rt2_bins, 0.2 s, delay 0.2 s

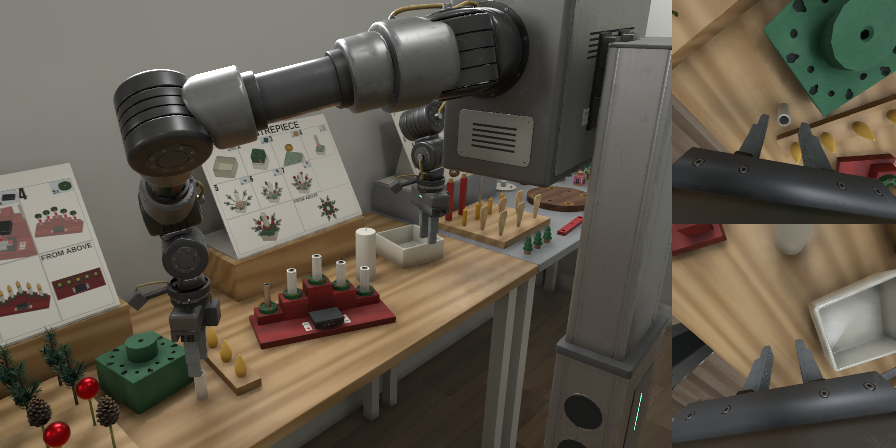R 379 -180 892, 0 0 -100, 88 -47 0, 32. L 412 482 857, 0 0 -100, 68 -73 0, 42. Base. Camera -339 942 1432, 63 -69 -36, -74 -67 -2

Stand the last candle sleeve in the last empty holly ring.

0 128 128 128 128 128 128 181 128 128 117 128 128 128 158 128 128 128
